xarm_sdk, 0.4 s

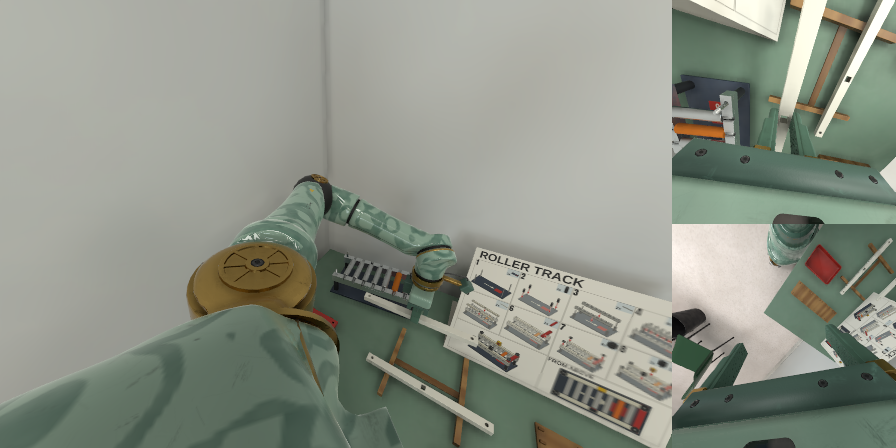R 379 -160 1356, 0 0 -100, 0 100 0, 110. L 398 379 927, 0 0 -100, -74 -67 0, 17. Base. Head 72 32. Camera 79 86 1443, 27 81 -53, 95 -31 0
right.set_servo_cartesian([379.0, -160.4, 1355.6, 180.0, 0.0, 180.0])
right.set_gripper_position(850)
left.set_servo_cartesian([398.4, 378.7, 927.2, 179.9, -0.1, -47.7])
left.set_gripper_position(134)
base.move(0.0, 0.0, 0.0)
head.move(71.7, 31.7)

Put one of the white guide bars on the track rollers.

right.set_servo_cartesian([379.1, -160.8, 1355.5, 180.0, 0.0, 180.0])
left.set_servo_cartesian([411.2, 483.0, 959.2, 180.1, 0.0, -45.6])
left.set_gripper_position(0)
base.move(-0.1, 0.0, 0.0)
